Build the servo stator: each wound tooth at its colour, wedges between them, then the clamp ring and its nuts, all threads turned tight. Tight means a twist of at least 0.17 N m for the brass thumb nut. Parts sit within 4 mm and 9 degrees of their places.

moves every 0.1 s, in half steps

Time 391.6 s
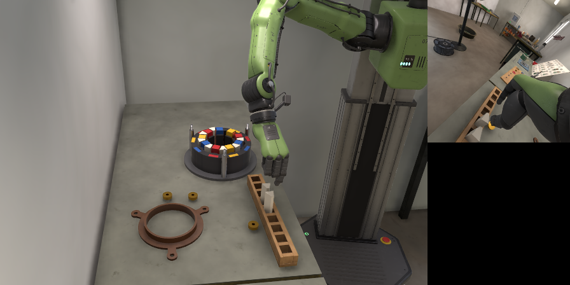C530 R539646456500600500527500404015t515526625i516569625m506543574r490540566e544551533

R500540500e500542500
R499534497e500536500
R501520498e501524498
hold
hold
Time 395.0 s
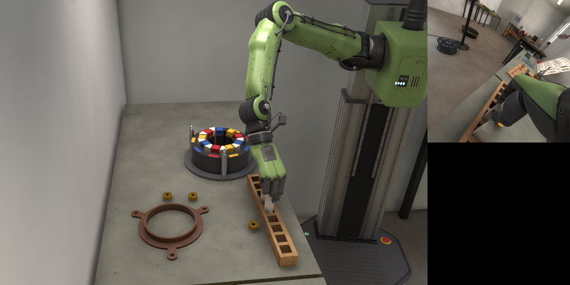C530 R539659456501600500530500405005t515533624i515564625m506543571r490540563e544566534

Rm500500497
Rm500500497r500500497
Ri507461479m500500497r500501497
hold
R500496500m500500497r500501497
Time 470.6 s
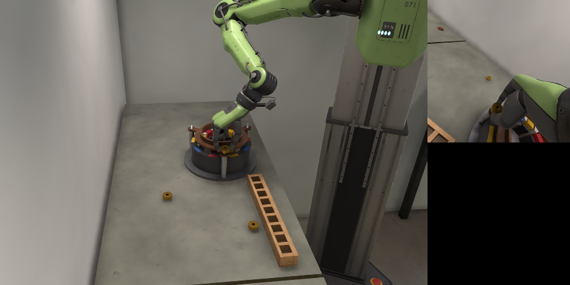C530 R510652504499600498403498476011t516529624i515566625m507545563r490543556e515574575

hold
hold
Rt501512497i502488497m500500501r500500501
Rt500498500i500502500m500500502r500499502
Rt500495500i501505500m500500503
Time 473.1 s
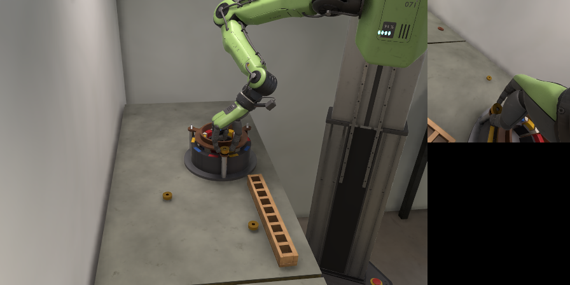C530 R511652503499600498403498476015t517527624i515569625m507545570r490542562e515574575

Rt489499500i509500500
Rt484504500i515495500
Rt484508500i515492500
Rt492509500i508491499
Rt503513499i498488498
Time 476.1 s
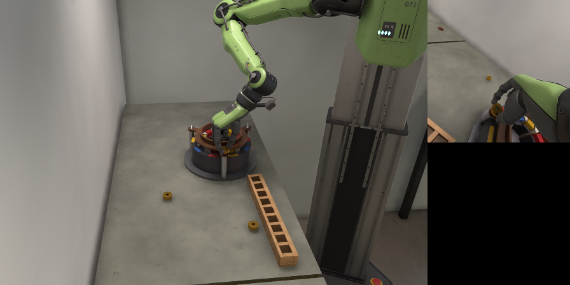C530 R510652504499600498403498476005t504533625i528561625m507545570r490542562e515574575

Rt514515495i492486494
Rt513516494
Rt513518493i494483493
hold
Ri498482494
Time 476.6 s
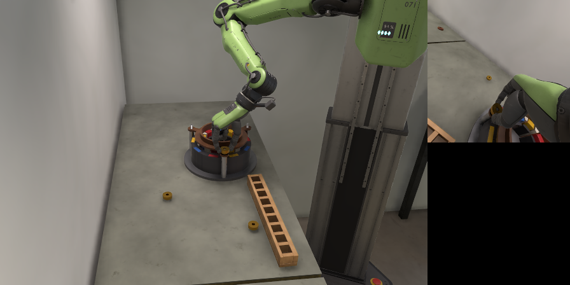C530 R510652504499600498403498476011t515529625i517565625m507545570r490542562e515574575

Rt502499500i498501500
Rt500496500i499504500
Rt499495500i499504500
Rt495497499i504503499
Rt489500500i511499500
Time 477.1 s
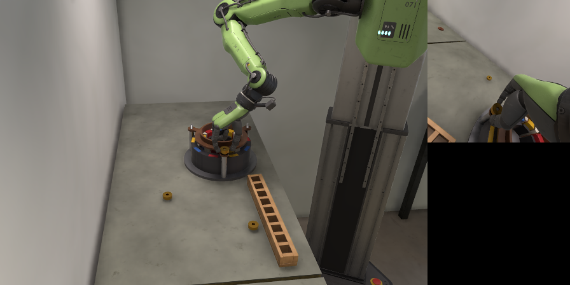C530 R511652503499600498403498476017t516525624i515570625m507545570r490542562e515574575

Rt484505500i516495500
Rt485508500i514492500
Rt494510499i506491499
Rt505514499i496487497
Rt513517498i491483495
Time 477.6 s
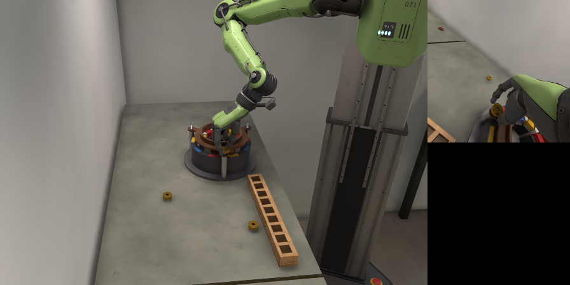C530 R511652503499600498403498476003t500534624i530560625m507545570r490542562e515574575

Rt515511499i492487496
hold
Rt515511497
Rt514513496i494486494
Rt514515495i493486494
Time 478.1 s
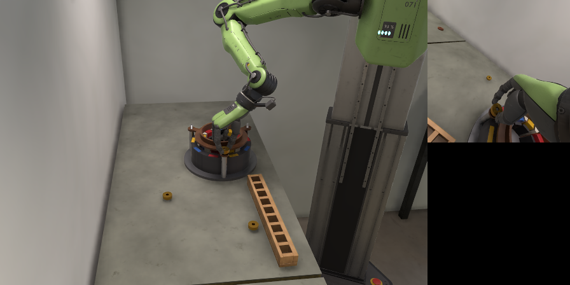C530 R510652504499600498403498476006t505532625i527561626m507545570r490542562e515573575

Rt514516494i493485493
Ri493484493
Rt512518493
Rt510519493i498482494
Rt503500499i498500500
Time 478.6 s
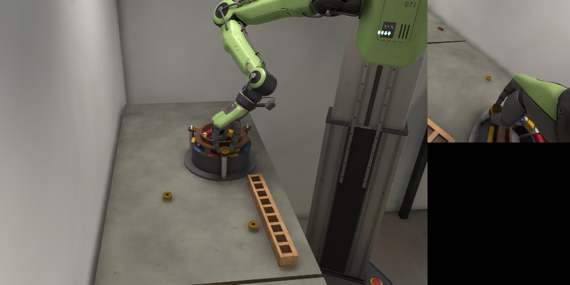C530 R510652503499600498403498476011t515529625i516565625m507545570r490542562e515574575

Rt501497499i499503500
R503500499t500495500i498504500
Rt498497500i501503500
Rt491499500i507501500
Rt485504500i514496500
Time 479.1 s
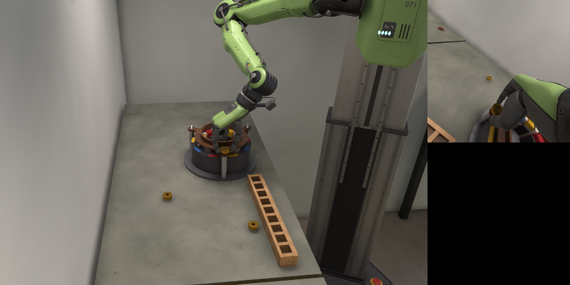C530 R511652503499600498403498476017t514525624i517570626m507545570r490542562e515574575

Rt483507500i515493500
Rt490509500i510491499
Rt501512499i501489498
Rt510516498i493485496
Rt514517497i491483494
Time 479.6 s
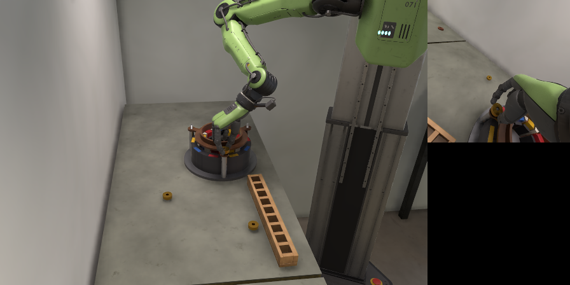C530 R511652503499600498403498476001t501535624i530559625m507545570r490542562e515574576

Rt515511499i493488496
Rt515511498i493488495
Rt515512497
Rt515513496i493486494
Rt514515494i493485493
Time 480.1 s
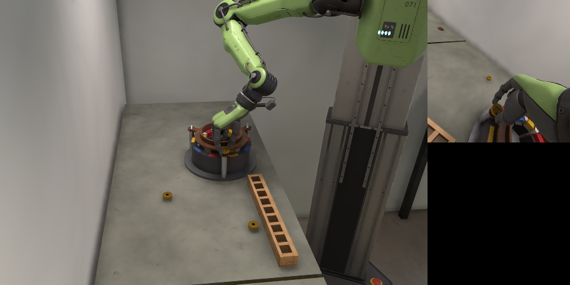C530 R511652503499600498403498476006t506532625i526562626m507545570r490542562e515574575

Rt514516493
Rt513518493i495483493
Ri497482494
hold
Rt501499500i498502500
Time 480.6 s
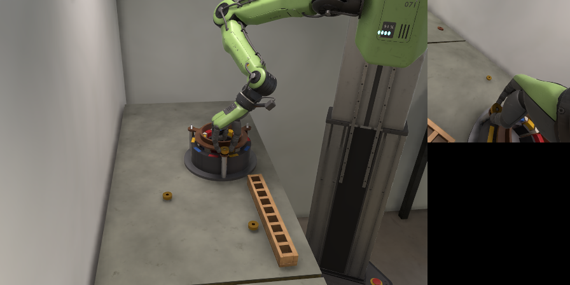C530 R510652504499600498403498476011t517529624i515566625m507545570r490542562e515574575

Rt500496500i499504500
Rt499495500i500504500
Rt494497500i505502500
Rt487501500i512498500
Rt483506500i516494500
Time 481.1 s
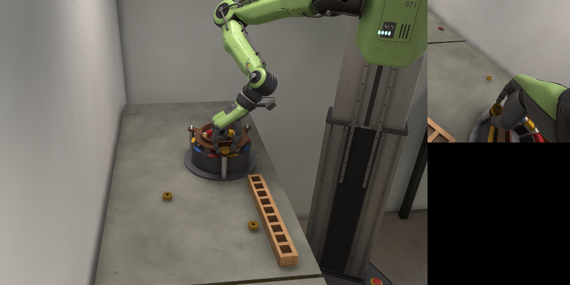C530 R511652503499600498403498476017t514525625i517570625m507545570r490542562e515574575

Rt486509499i512492499
Rt496511499i504490499
Rt507514499i495486497
Rt513517498i491483495
Rt515511499i492487496
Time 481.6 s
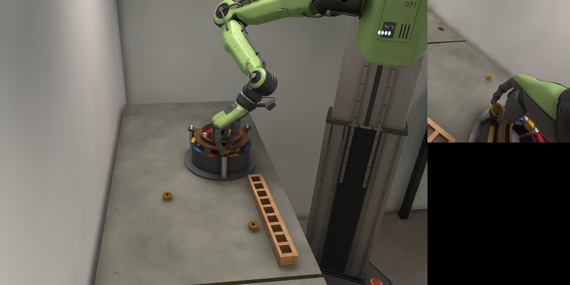C530 R511652503499600498403498476001t501535624i529559625m507545570r490542562e515574575

Rt515511498i493488495
Rt515511497
Rt515513496i494486494
Rt514515495i493485494
Rt514516494i493485493
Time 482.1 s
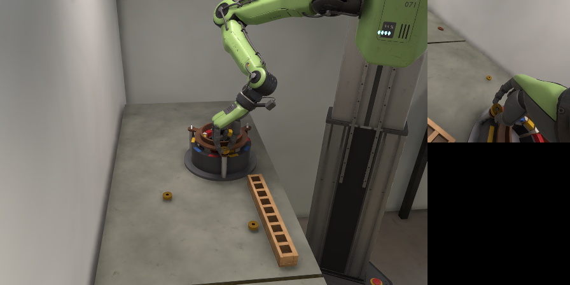C530 R510652504499600498403498476008t507531625i524563626m507545570r490542562e515574575

hold
Rt511519493i497482493
hold
Rt503499499i497500500
Rt501497499i498503500
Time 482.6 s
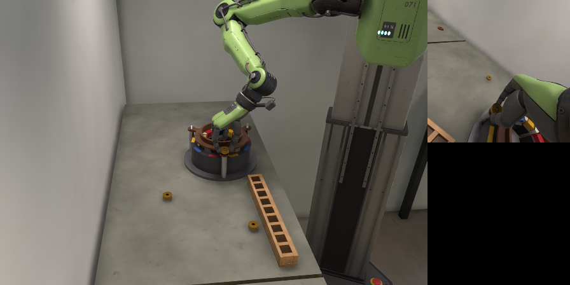C530 R510652504499600498403498476011t517529625i516566625m507545570r490542562e515574575

Rt500495499i499504500
Rt496497500i502503500
Rt490499500i509500500
Rt484505500i514496500
Rt485508500i515492500
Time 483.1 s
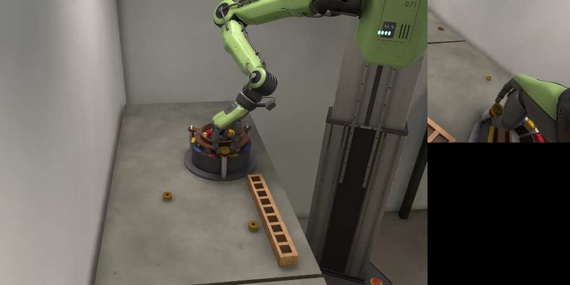C530 R511652503499600498403498476016t507526624i523569626m507545570r490542562e515574575

Rt492510500i508491499
Rt503513500i499488498
Rt511516498i492484495
Rt513516497i491484494
Rt515511498i493488495
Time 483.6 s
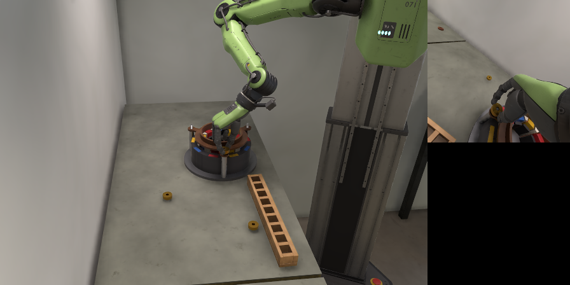C530 R511652503499600498403498476001t501536624i529559625m507545570r490542562e515574576

hold
Rt516512497i494487495
Rt515514495i493486494
Rt515515494i493485494
Ri494484493
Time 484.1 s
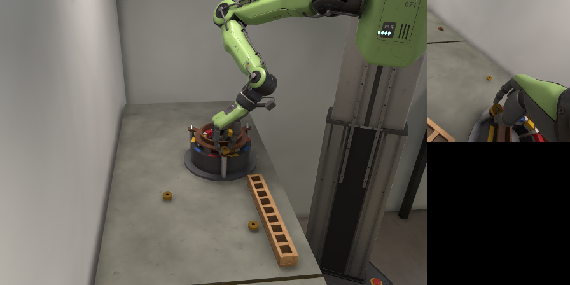C530 R510652503499600498403498476008t509531625i523564626m507545570r490542562e515574575

Rt512518493i495483493
Ri497482494
Rt508520493
Rt501498499i499502500
R503500499t500495500i499505500
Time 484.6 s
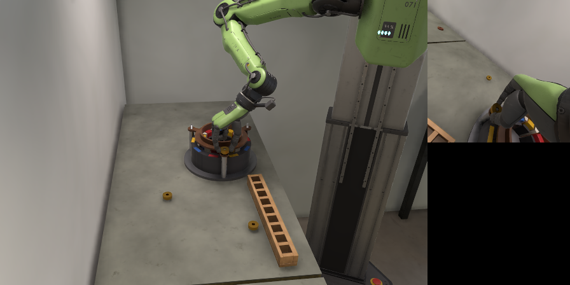C530 R510652504499600498403498476011t517529624i515566625m507545569r490542562e515574575

Rt498495500i500504500
Rt492498500i506502500
Rt486502500i513497500
Rt483507500i516493500
Rt488509500i511492500
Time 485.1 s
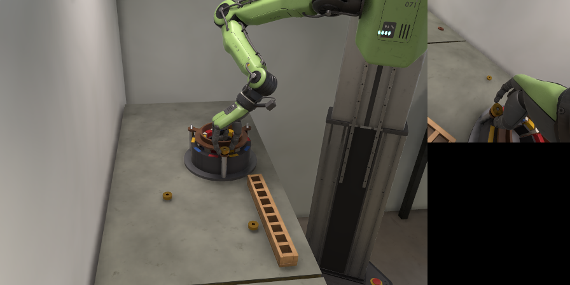C530 R511652503499600498403498476014t504527624i527567626m507545570r490542562e515574576

Rt498512499i502490498
Rt509515498i494485496
Rt514517497i492483494
R500500500t515511499i493487496
Rt515510498
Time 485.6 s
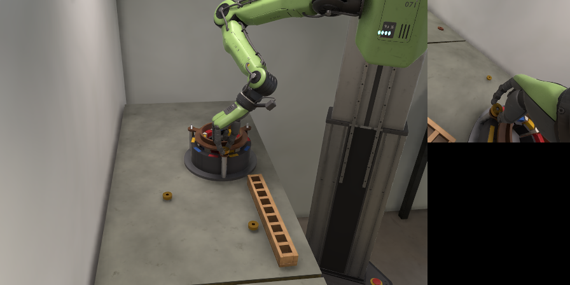C530 R511652503499600498403498476001t501535624i529559625m507545570r490542562e515574576

Rt515511497i493488495
Rt515513496i493486494
Rt515515495i493486493
Rt514516494i493485493
Rt513518493
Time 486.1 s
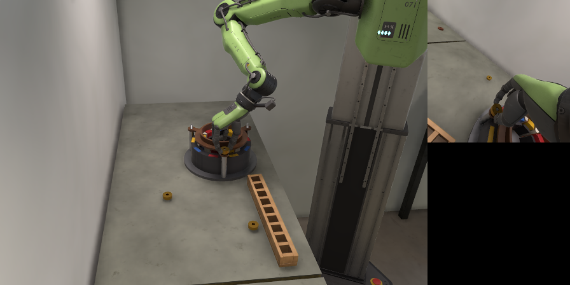C530 R510652503499600498403498476008t508531625i523563625m507545570r490542562e515574576

Rt511519493i496482494
Rt509520493
Rt503499499i497501500
Rt501496500i499504500
Rt500495500i500504500
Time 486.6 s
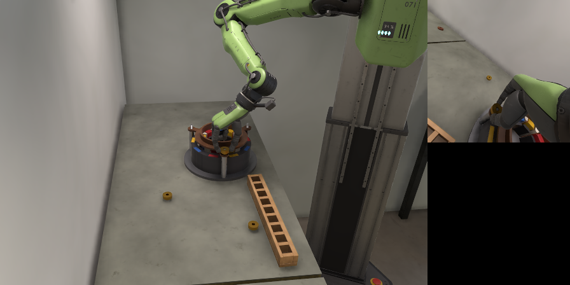C530 R510653503499600498403498476013t516528624i515567626m507545570r490542562e515574576

Rt496497500i504503500
Rt488501500i510499500
Rt483505500i515495500
Rt485508500i514492500
Rt494510499i506491499
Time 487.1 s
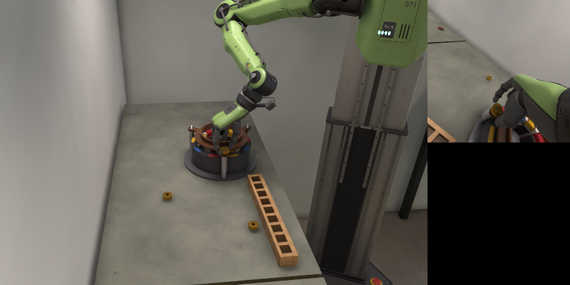C530 R511652503499600498403498476012t501528625i529566626m507545570r490542562e515574576

Rt506514499i497487497
Rt513517498i492483495
Rt516511499i493487496
Rt515511498
Ri493488495
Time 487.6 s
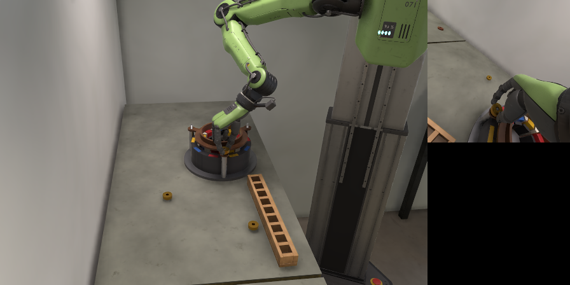C530 R511652504499600498403498476002t503535625i529559625m507545570r490542562e515574576

Rt514513496i492487494
Rt514514495
Rt515516494i493485493
Ri494484493
Rt513518493
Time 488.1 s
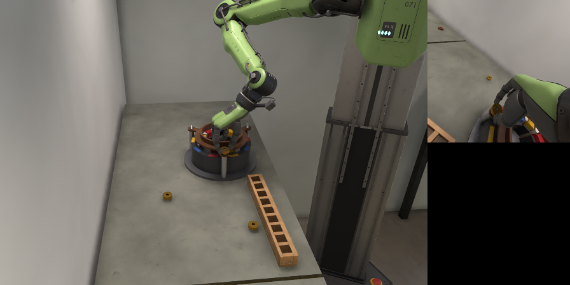C530 R510653503499600498403498476009t509530625i522564626m507545570r490542562e515574576

Ri497482494
Rt503500499i497500500
Rt501497499i498503500
Rt500496500i499505500
Rt498497500i501503500
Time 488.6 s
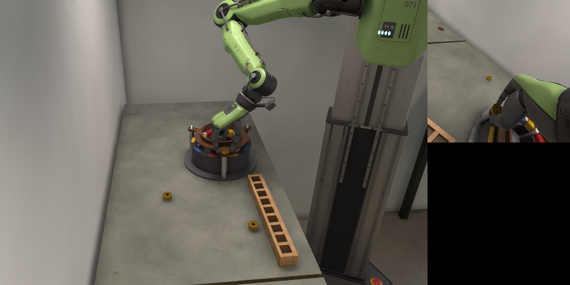C530 R510652503499600498403498476015t516526624i515569625m507545570r490542562e515574576

Rt492499500i508501500
Rt485503500i514496500
Rt483507500i515493500
Rt490509500i510491499
Rt501512499i500489498
